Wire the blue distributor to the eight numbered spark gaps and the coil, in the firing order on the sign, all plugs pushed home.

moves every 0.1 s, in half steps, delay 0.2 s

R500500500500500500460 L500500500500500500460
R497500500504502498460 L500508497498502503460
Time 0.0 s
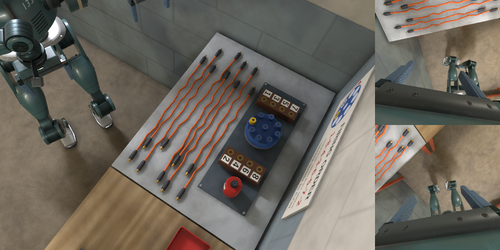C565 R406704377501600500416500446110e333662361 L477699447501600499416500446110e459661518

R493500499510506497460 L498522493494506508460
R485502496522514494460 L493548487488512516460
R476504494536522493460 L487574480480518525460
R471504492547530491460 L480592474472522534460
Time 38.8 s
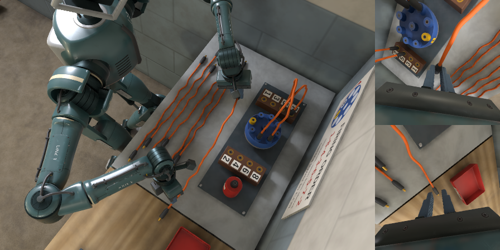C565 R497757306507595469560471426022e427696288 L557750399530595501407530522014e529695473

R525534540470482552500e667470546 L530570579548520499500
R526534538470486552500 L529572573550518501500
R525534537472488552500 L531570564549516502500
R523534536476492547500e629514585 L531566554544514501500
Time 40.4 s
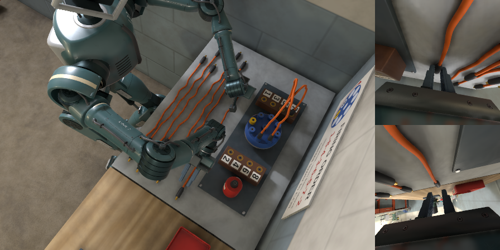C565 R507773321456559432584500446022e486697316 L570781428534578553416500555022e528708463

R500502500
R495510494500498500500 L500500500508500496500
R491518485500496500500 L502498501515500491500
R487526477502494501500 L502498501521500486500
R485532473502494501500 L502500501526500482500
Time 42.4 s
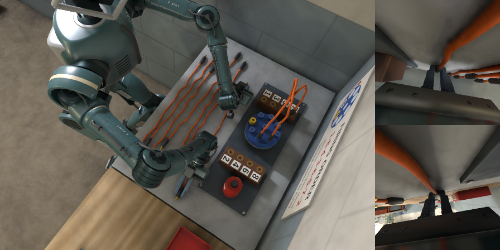C565 R502781313459559430586500449014e483701312 L570781428544559568416500555014e525712452

R497486500506502495500 L495478494490500503500
R497470498513502487500 L494456488484498505500
R495454494520502475500 L490436477470496507500
R493444489525504461500 L486422466454496507500
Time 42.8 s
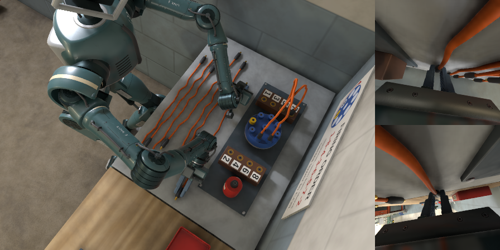C565 R502779313460562432586499449014e479698309 L570778427543562565416501555014e526708455

R494440488531508450500 L483416454442492506500e513438565
R496442489533512444500 L482418445434488504500e508448565
R500448490532518442500e352516446 L481424440432482503500e505466562
R505452494532522442500 L482430438432478506500e502482552
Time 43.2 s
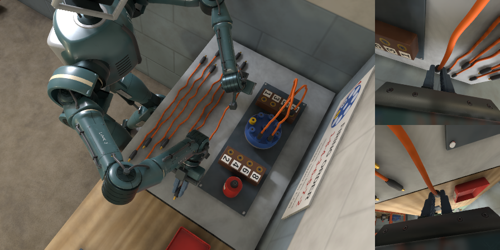C565 R501767311481583448581484444014e454690294 L567762419538583540414517547014e529696469

R512456504534524446500 L484440439434476507500
R521460519536526447500 L483446444434472510500
R534468541536530450500 L484456452437470512500
R546474561538534454500 L487462457441468515500
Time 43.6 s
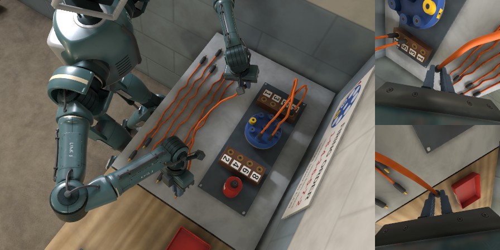C565 R502757311513595472560470426014e428697288 L563747406532595500407531520014e529694480

R557478580540534458500 L490470464444466517500
R569482591541534461500 L493474467447464520500e497524540
R582486594537534465500 L504482465453464519500
R588492586532536472500e588472510 L519488462461464518500
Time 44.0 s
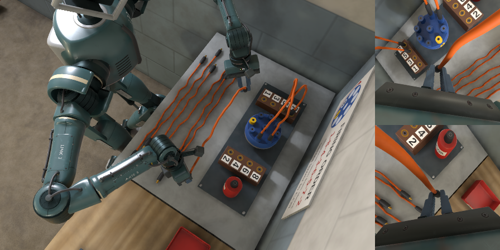C565 R513751325541591493530479407014e428697288 L560739397526590466404521484014e528699489

R595496566524536478500 L544496456472464514500
R601498543517536485500 L564500446480462510500
R601506517509532492500 L576506440489466504500
R596514501502526497500 L578514439496474499500
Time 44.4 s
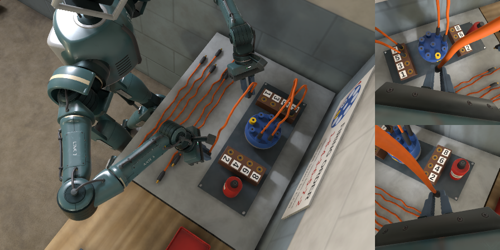C565 R532749342557582499503497400014e449692292 L567737388528582450411503455014e529703484

R587522492498516499500e576500533 L568524439500484497500
R578530487498508499500e560500531 L556530440500492497500
R567534486e548508527 L544534446
R558534487 L535536454501500498500
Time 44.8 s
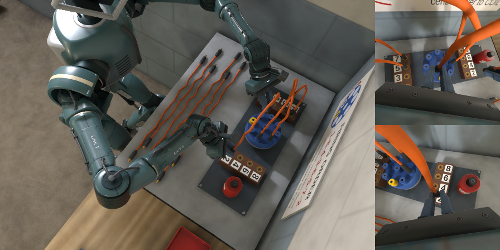C565 R552752343558581493487500401014e465692299 L582741375535581453420499440014e528705465

R547532491 L528532464
R535528494 L521528473
R522520494 L513518483
R512510497 L506510489
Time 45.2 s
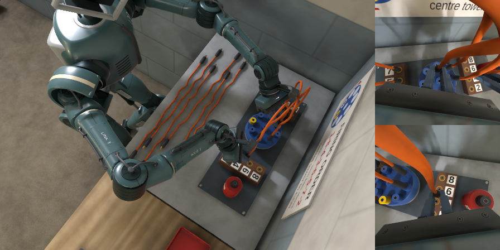C565 R563760341558581492486500401014e472695303 L589748366535581453420499440014e525708451

R504504498 L504504495
L501502498
hold
hold
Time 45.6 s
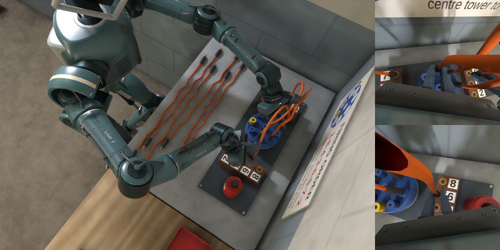C565 R565762340558581492486500401014e474696304 L591750364535581453420500440014e523708448

R501506498 L500504500
R504512495 L500510497
R504516495 L500514497
R502518497 L498518499
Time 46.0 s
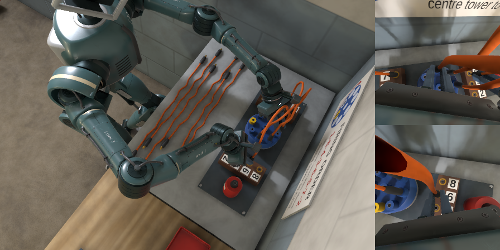C565 R566763340558581492486500401014e474697304 L591751364535581453420500440014e523709448

R500522500500500503500 L500522500502500501500
R498526499 L500526500
R495534496501502506500 L502534501505500504500
R492542497501502508500 L502542501505500506500
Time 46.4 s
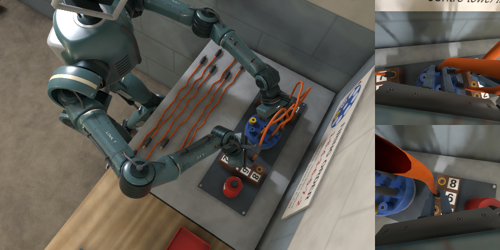C565 R566766340558581492486500401014e475699305 L591754364535581453420500440014e523711447

R492548497 L500546503
R492544497500500510500 L500544503
R495532496500500510500e508502506 L500532503
R497518498499500507500e505496504 L500518503503500502500
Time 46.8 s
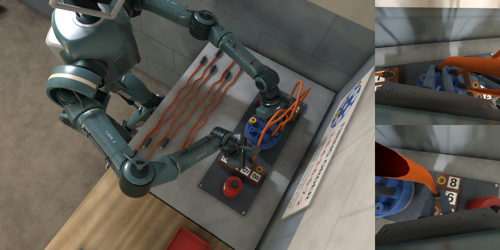C565 R566768340559581492486500401014e475700305 L591756364535581453420500440014e522711444

R498508499500500503500e502496501 L499506502502500501500
R500498500 L499498502500500500500
R500496500500500500500 L500494500
hold
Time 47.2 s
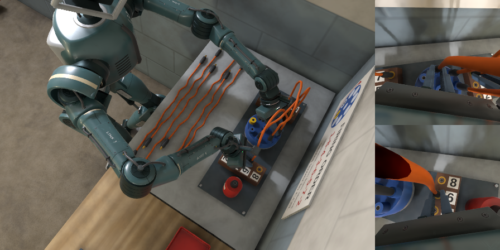C565 R566768340558581492486500401014e475699305 L591756364535581453420500440014e523711447

hold
hold
L499498502500500500500
hold
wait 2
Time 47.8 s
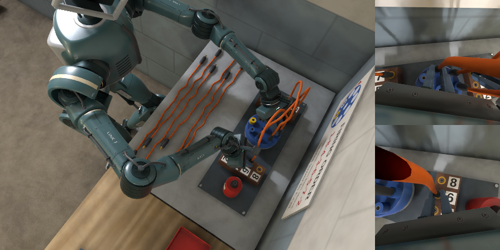C565 R566768340558581492486500401014e475699305 L591756364535581453420500440014e523711447

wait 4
R500496500500500500510 L500498500500500500510
R500496500500500500508 L500498500500500500508
hold
hold
hold
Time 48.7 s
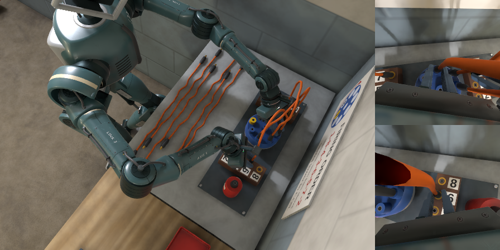C565 R566767340558581492486500401022e475698305 L591755364535581453420500440022e523711447

R497500500 L499500502
R497498500 L499494502
R494488501 L496484505
R490476503 L494474508
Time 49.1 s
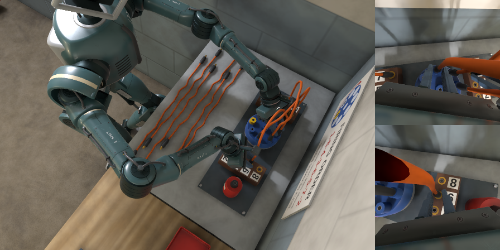C565 R566767340558581492486500401022e474698304 L591755364535581453420500440022e523711447

R479462504 L488462519
R467452507 L478452528
R447448510 L467446543
R430450512 L456448557500502500500
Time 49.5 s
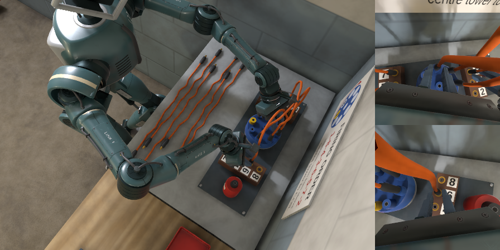C565 R563761340558581492486500401022e471695302 L589749367535581453420500440022e526708455

R411458510500494500500e434480467 L440458568500508500500e519484603
R398466507499486502500e418488462 L423468570500514500500
R391480494496476505500e401500461 L414482565506524499500
R389492477493468509500e387514463 L412492558512536497500
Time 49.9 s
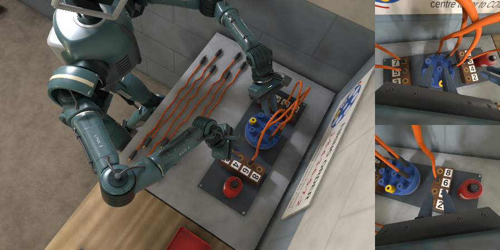C565 R546751342559581494489500401022e457692295 L578739379534581452418500443022e529705476

R390502456484462518500e387518473 L423502547523542493500
R398506436472460526500 L442508539534544486500
R408514426465460536500 L466516534547544481500
R422518427461460543500 L486520532556542480500
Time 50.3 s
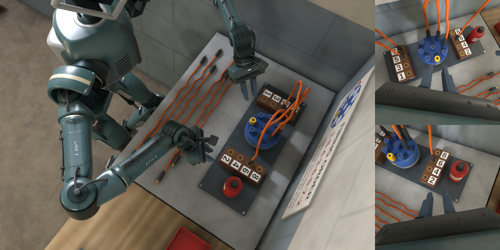C565 R523749335552585498513490401022e434695289 L561737390526585454407510466022e529703487

R436522445459462549500 L498528542562540482500
R448524472458464554500 L503534558563536483500
R461526508460468555500e598458517 L509540580564532486500
R473530538462472556500 L511546600566530490500
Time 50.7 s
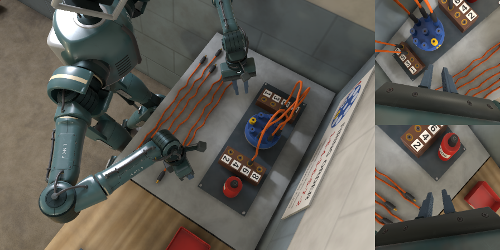C565 R508753322526595483545473415022e434694289 L557742399529595484405529504022e529696481

R484534561465476559500 L516552613566526493500e499490504
R490540575466478560500 L520558621568522494500e499496507
R497542579468484561500 L522564618568518497500e501506496
R503546578469488560500 L522572613568514497500e503520487
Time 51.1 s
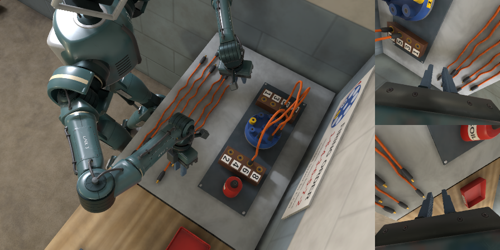C565 R503760331492591459572477434022e467686301 L560753420536590524411525538022e529694481

R506550570471490554500 L521574594562510495500
R507548556474492543500 L518570572550506494500
R506540538480496530500 L513556545536502493500
R506528522488498516500 L509540525520500493500
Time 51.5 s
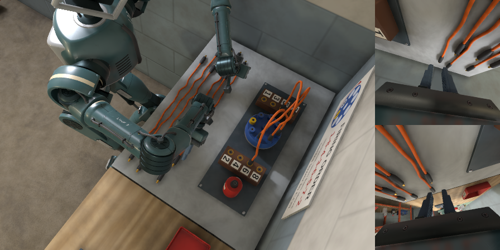C565 R503770347462569438583495444022e494696327 L564768443541570559416505554022e529701477

R503516510495500506500 L503522512511500496500
hold
R502500501
hold
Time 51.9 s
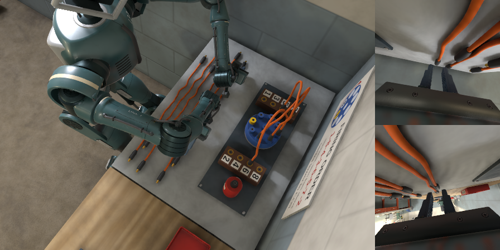C565 R504775351455558432584500445022e498701334 L566775448544558568416500554022e529705474

hold
hold
L501500498
R504500501 L506502499 B498499500
R512500501 L512502501 B495498500
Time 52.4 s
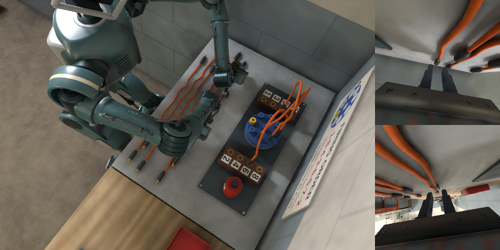C565 R504775352456559433584500445022e498701334 L566775448544559568416500554022e529705474

R516500502 L516500505 B492496501
R519500505 L522498504 B490495501
R524500506 L525500504 B489494501
R526500505 L528500504 B488494501
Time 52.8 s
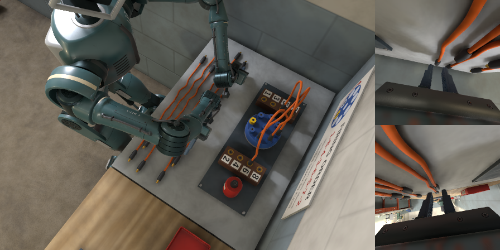C565 R504775352456559432584500445022e495702335 L566775448544559568416500554022e526705474

R526500505 L526500505 B488493501
R525500507 L526500505 B488494500
R522500504 L522500504500502500500 B490495500
R518502503 L518500503 B492496501
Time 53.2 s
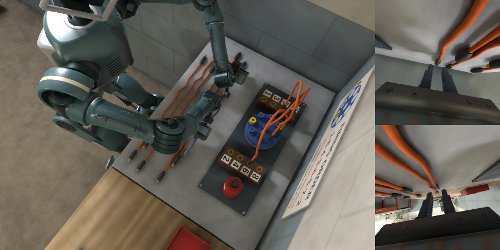C565 R504775351456559432584500445022e491703337 L566775448544559568416500554022e520706472

R513500503 L513500503 B494497501
hold
R502500501
hold
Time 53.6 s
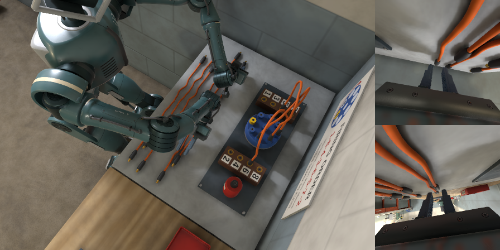C565 R504775351456559432584500445022e489704338 L566775448544559568416500554022e517706471

hold
hold
R496506492 L505506506
R491512483 L511512516
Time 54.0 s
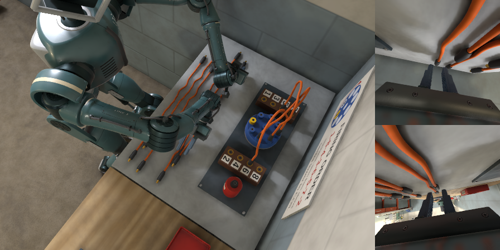C565 R504775352456559432584500446022e489704338 L566775448544559568416500555022e517706471

R487516475 L516518522
R488518470500502500500 L518520526
R491520473 L514520524
R492518478 L512516517
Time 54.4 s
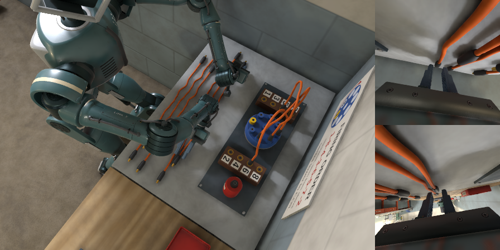C565 R502778347456559433584500445022e488705334 L569778452544559568416500555022e517708473

R493514487 L510512513
R495508491 L505508509
hold
L502502501
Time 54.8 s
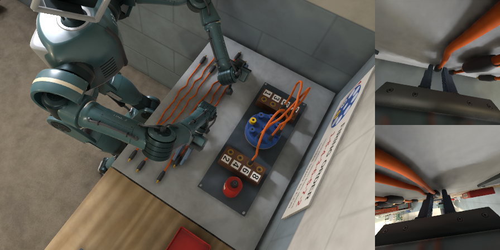C565 R500781343455559433583500445022e487706332 L571781455544559568416500555022e517709474

hold
hold
R500502500500500500478 L502502501500500500478
hold
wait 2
